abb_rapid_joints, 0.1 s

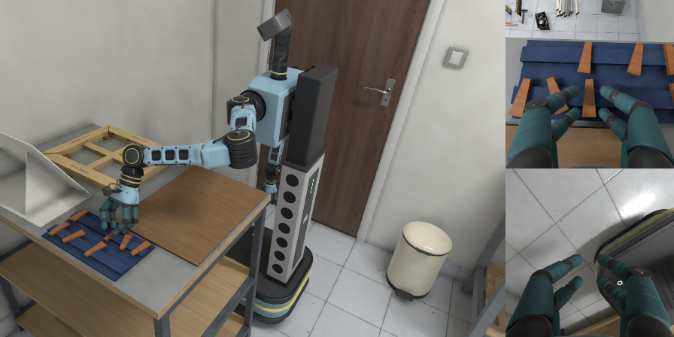R joints 22 32 -118 57 -162 20 130, 149 -281 373, 0 0 -100, -83 56 0, 20, tips 19 -18 131, 19 18 131, -19 18 131, -19 -18 131. L joints 85 128 -97 107 -122 70 -11, 191 723 885, -1 53 -85, 100 2 0, 27, tips 19 22 131, 19 -21 131, -19 -22 131, -19 22 131. Torso joints 633. Base. Camera -518 1255 1634, 39 -75 -53, -86 -50 8
T_ROB_R: MoveAbsJ [22.2,31.8,-118.1,56.5,-161.7,19.6,130.4], vmax, fine, tool0;
T_ROB_R: g_MoveTo 19.7;
T_ROB_R: Set_thumb [18.6,-17.9,131.3];
T_ROB_R: Set_index [18.6,18.0,131.3];
T_ROB_R: Set_middle [-18.6,18.0,131.3];
T_ROB_R: Set_ring [-18.6,-18.0,131.3];
T_ROB_L: MoveAbsJ [84.7,127.6,-96.6,106.7,-122.3,70.0,-10.8], vmax, fine, tool0;
T_ROB_L: g_MoveTo 26.6;
T_ROB_L: Set_thumb [18.6,21.5,131.0];
T_ROB_L: Set_index [18.6,-21.2,130.8];
T_ROB_L: Set_middle [-18.6,-21.6,130.9];
T_ROB_L: Set_ring [-18.6,21.5,131.3];
Set_torso [632.9];
Set_base [0.0,0.0,0.0];

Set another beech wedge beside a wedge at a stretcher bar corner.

T_ROB_R: g_MoveTo 19.8;
T_ROB_R: Set_thumb [18.6,-18.0,131.3];
T_ROB_R: Set_index [18.6,18.0,131.5];
T_ROB_R: Set_middle [-18.6,18.0,131.5];
T_ROB_R: Set_ring [-18.6,-18.0,131.5];
T_ROB_L: MoveAbsJ [84.7,127.5,-96.9,106.6,-122.4,69.7,-10.6], vmax, fine, tool0;
T_ROB_L: Set_thumb [18.6,21.6,131.0];
T_ROB_L: Set_index [18.6,-21.4,130.8];
T_ROB_L: Set_middle [-18.6,-22.0,130.8];
T_ROB_L: Set_ring [-18.6,21.6,131.2];
Set_base [-0.1,0.0,0.0];
